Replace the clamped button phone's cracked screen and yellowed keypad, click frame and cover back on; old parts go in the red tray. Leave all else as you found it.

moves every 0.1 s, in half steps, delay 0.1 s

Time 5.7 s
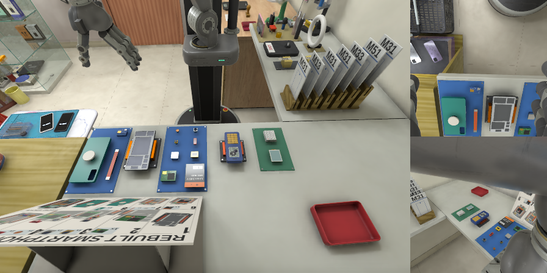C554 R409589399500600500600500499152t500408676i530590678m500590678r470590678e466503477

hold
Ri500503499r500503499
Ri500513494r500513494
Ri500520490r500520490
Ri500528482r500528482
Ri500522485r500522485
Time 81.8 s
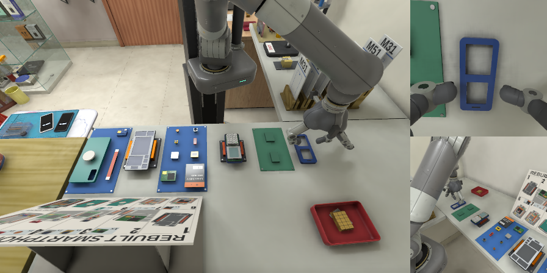C554 R582638342503600501600497501052t500461661i530620662m500536663r470623659e499524376

Ri500503497r500503497
hold
Ri500503497
R498502499i500503497
R500510500i500503497
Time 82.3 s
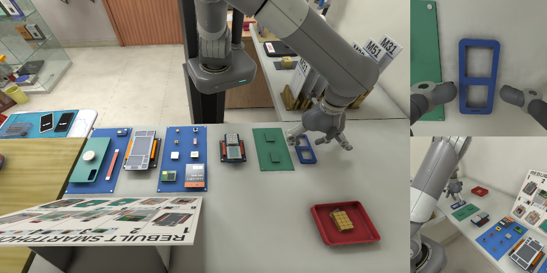C554 R582639342503600500600497501052t500461661i530617663m500536663r470623659e499525375

R500518500
R501520498498500499500i500505496
R501520498i500506495
R500518500
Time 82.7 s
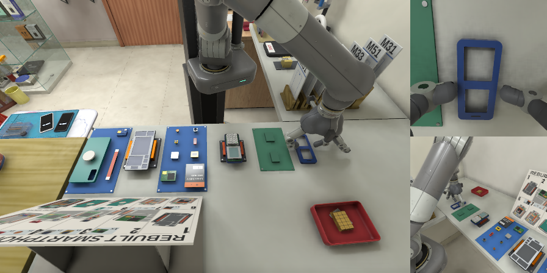C554 R582643341504600500600496501052t500461661i530617664m500536663r470623659e499526374

R500514500i500505496
Ri500505496
Ri500505496
Rt500504497i500504497m500496497r500502498
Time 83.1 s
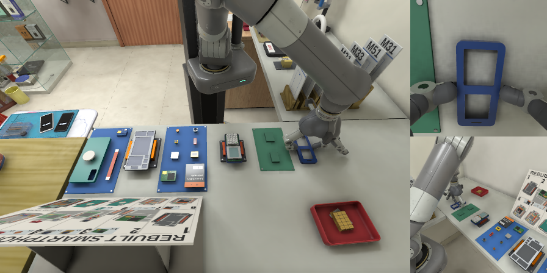C554 R582645341504600500600496501052t500461661i530622660m500536663r470623659e500527373

Rt500505497m500495497
Rm500495498
Rm500495500
Rt500499501i500500499m500497499r500502498
Ri500498502r500499500
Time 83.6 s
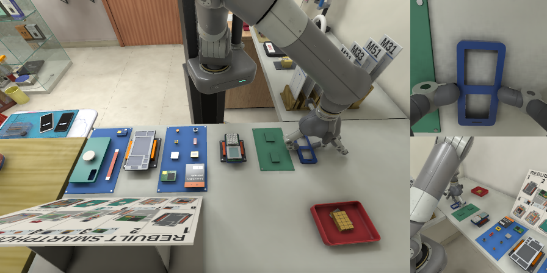C554 R582645341504600500600496501045t500465658i530624658m500533661r470622660e500527373

Ri500497503r500498501
Ri500498502r500499501
R500500500r500501499
R500498500
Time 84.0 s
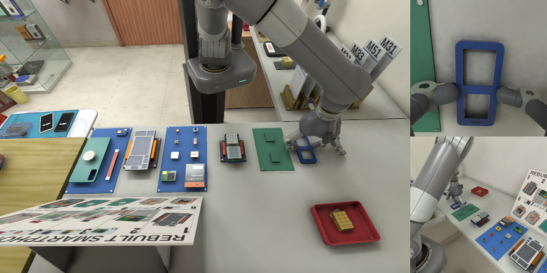C554 R582645341504600500600496501046t500463659i530620661m500532660r470616665e500527373

Rt500502499i500498501r500501499
R500498500r500498501
R500496500r500496503
R500494500
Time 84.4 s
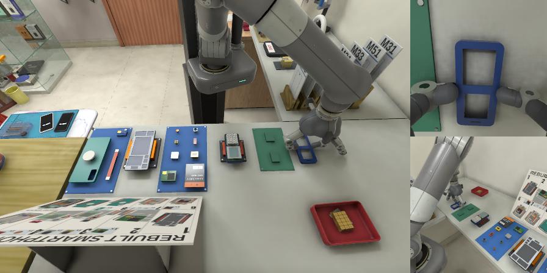C554 R582645341504600500600496501045t500463659i530615665m500532660r470617663e500527373

R498494499r500497502
R498492499
R500488500r500498501
R500486500
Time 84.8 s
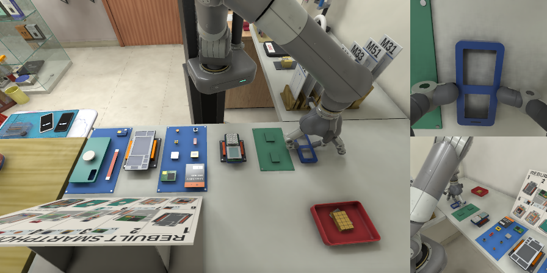C554 R582643341504600500600496501045t500463659i530612667m500532660r470613666e499526374

R500488500
R500492500
hold
hold
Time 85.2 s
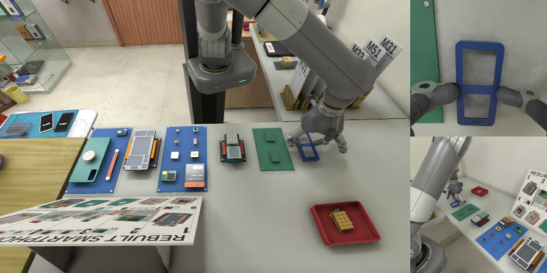C554 R582641341504600500600496501045t500463659i530612667m500532660r470612667e499525375

hold
R500488500
R497474501
R485454500
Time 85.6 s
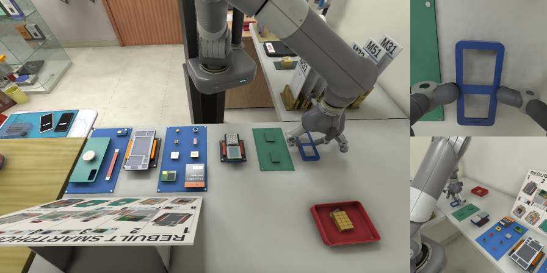C554 R582639341504600500600496501045t500463659i530612667m500532660r470612667e499524375

R466442499e469474535
R436454498e453474542
R410476498501500503500e445474547
R399492498e445478547
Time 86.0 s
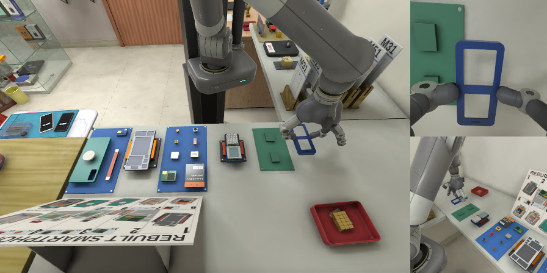C554 R572629341504600499600496501045t500463659i530612667m500532660r470612667e492519383

R399498498501500503500e446480547
R399500498e451484547
R399500498501500503500e455486549
R397500498e457488547
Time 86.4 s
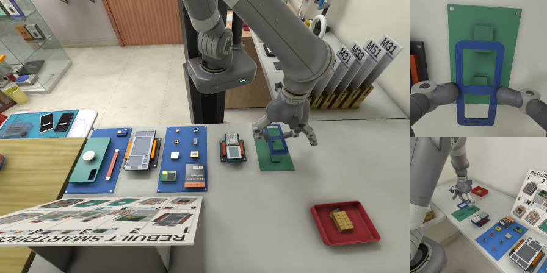C554 R549628341503600499600497501045t500463659i530612667m500532660r470612667e480514394

R399502498501500503500e460492546
R402504497e463494543
R406506497500500504500e465496538
R423514497
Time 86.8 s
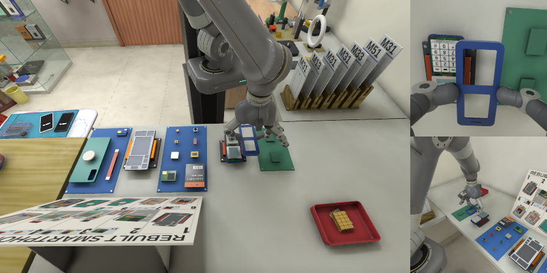C554 R527629340502600500600498502045t500463659i530612667m500532660r470612667e470512405

R449526499
R474528500
R493522501
R500512500
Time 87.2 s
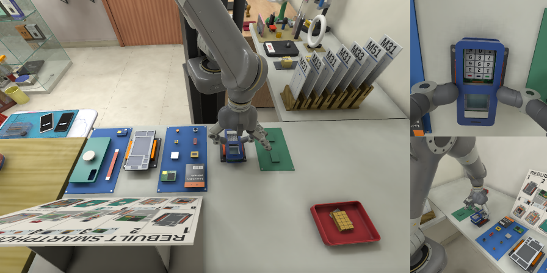C554 R517634340501600500600499502045t500463659i530612667m500532660r470612667e465513408

hold
R500500500
hold
hold
R502504501
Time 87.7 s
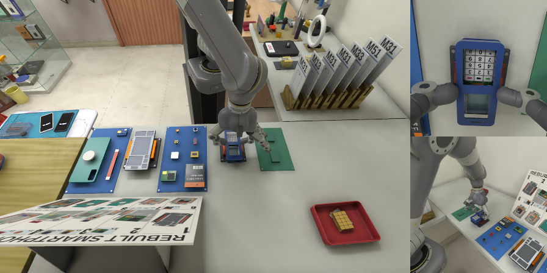C554 R517635340500600500600500502045t500463659i530612667m500532660r470612667e465514407

R502506501
R501508498
R501510498
R500510500
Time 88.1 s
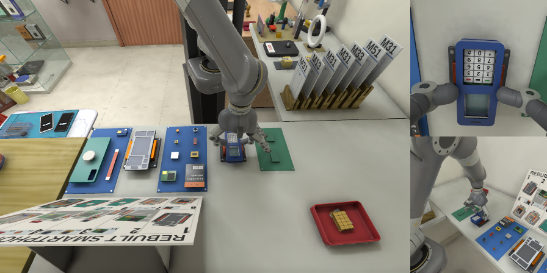C554 R517637340500600500600500502045t500463659i530612667m500532660r470612667e465514406

R500510500
hold
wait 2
Ri500503498m500499500
R499498502t500500501i500501500m500499500
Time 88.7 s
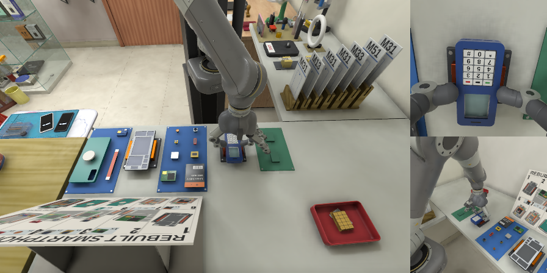C554 R517638340500600500600500502045t500463659i530612667m500532660r470612667e465515404

Rt500499502m500502500
R500500500t500498503m500503501
Rt500499502m500504504r500502499
Rt500499501m500503503
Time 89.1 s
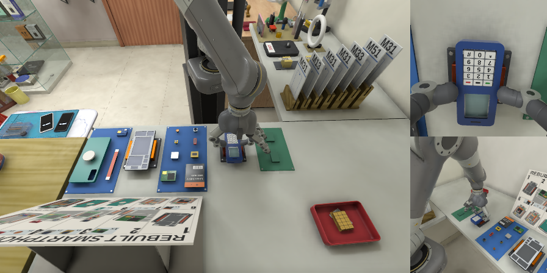C554 R517638340500600500600500502047t500463660i530612667m500533660r470612667e465514405

Rr500502499
hold
hold
R500494500t500500499
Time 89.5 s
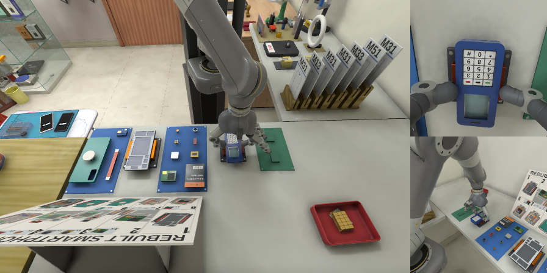C554 R517638340500600500600500502051t500462661i530612667m500536663r470615665e465514405

R500488500
R501488498i500505496r500503497
R500492494t500504497i500512490m500496497r500510492
R499494493t500505497m500495497r500510492
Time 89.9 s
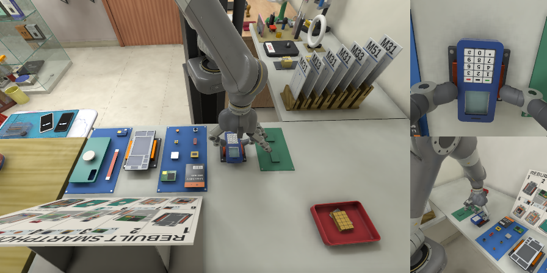C554 R517636340500600500600500502051t500462660i530613666m500536663r470615665e465514406

R499498493t500504498
Rm500496499
R501502498m500496500
R500504500t500501500
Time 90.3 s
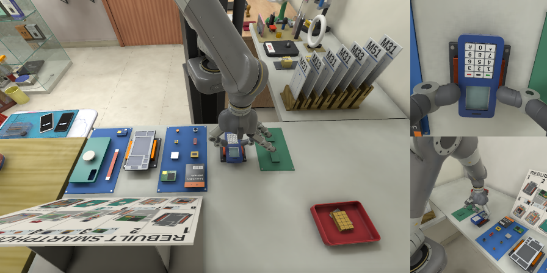C554 R517635339500600500600500502042t500466658i530624657m500531660r470625657e465514405

R500508500t500503500m500499500
R500510500i500498502r500498502
R500510500t500501500i500500501m500498500r500499500
R502510501i500497502r500498501
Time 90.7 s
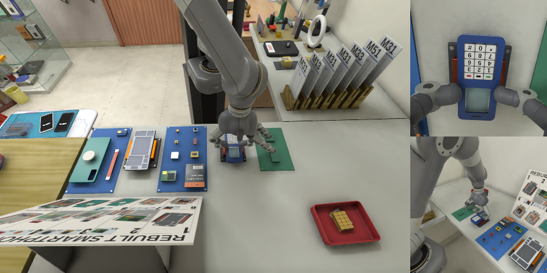C554 R517637339500600500600500502037t500468658i530624657m500529660r470625657e465515404

R500512500i500497503m500498500r500498501
R499516502t500501500i500498502
R499520502r500503498
R499522502t500501501
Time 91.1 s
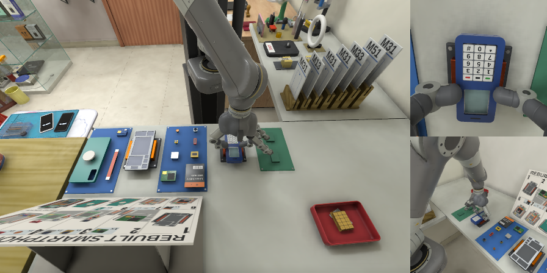C554 R517638339500600499600500502036t500468657i530619662m500528659r470617664e465515403

R499524502
R499528502
R499528502
R499528502
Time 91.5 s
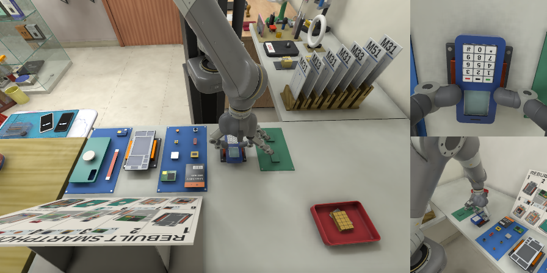C554 R517639339500600499600500502037t500468655i530621660m500528657r470621660e466515403

Ri500499500r500499501
hold
hold
R497520501t500501502i500501499m500499503r500500499
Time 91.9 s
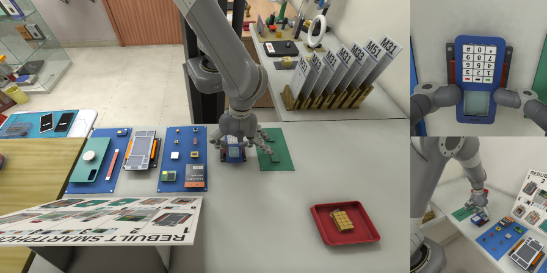C554 R517639339500600499600500502037t500467655i530620661m500528656r470621661e466515402

R497512501i500503498m500501503r500502498
R499498502t500500502i500504497m500503503r500504496
R499482502500500500500m500502502r500508493
R500476500t500499502i500502498m500503502
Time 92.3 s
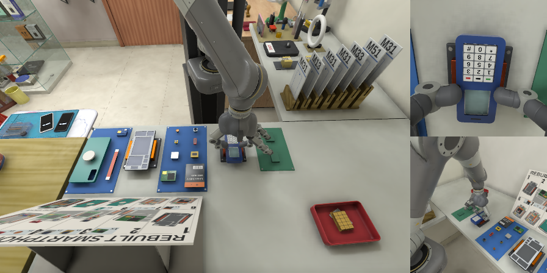C554 R517638339500600500600500502038t500468656i530623658m500529659r470619662e466515403

R500480500r500505496e496496509
Rt500499501
R498498499
hold
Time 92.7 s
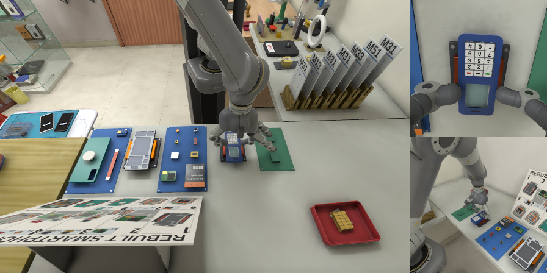C554 R517635339500600499600500502041t500467658i530625657m500531660r470624657e466514406

hold
R500492500t500496501m500504501
R500480500t500493507m500509511
R500468504t500489512
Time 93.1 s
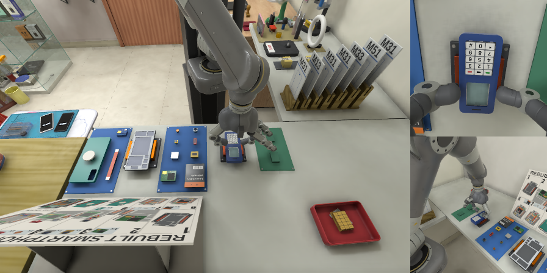C554 R517633339500600499600500502044t500465658i530625657m500533660r470624657e466513406

R501460509t500491511m500508510
R499460513
R501462520
R500466526t500496503
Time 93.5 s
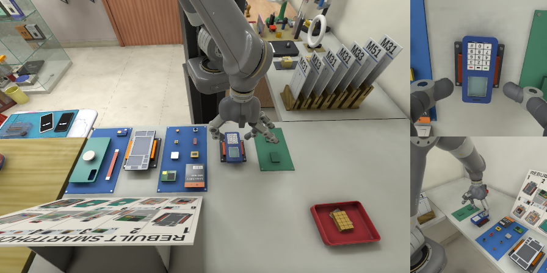C554 R517624341500600499600500502064t500455670i530625657m500543672r470625657e467510413

R499468530t500499500
R500470532t500501498
R500472532t500503498
R500480528
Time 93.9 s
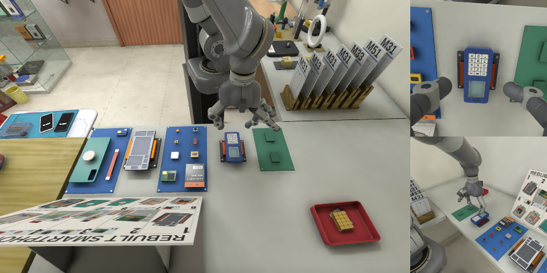C554 R517617348500600499600500502066t500453671i530625657m500543672r470625657e468507423

R499486519
R499492508
hold
hold
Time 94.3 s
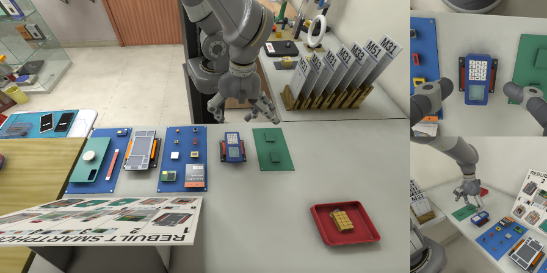C554 R517614351500600499600500502064t500455671i530625657m500543672r470625657e466507428

hold
hold
hold
hold
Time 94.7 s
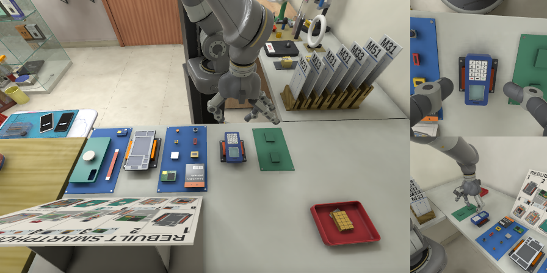C554 R517614351500600500600500502064t500455671i530625657m500543672r470625657e466507427

hold
hold
hold
hold
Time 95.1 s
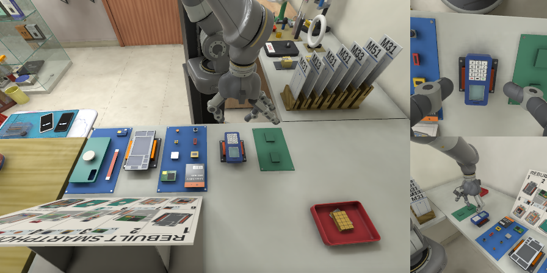C554 R517614351500600500600500502064t500455671i530625657m500543672r470625657e466507427

done
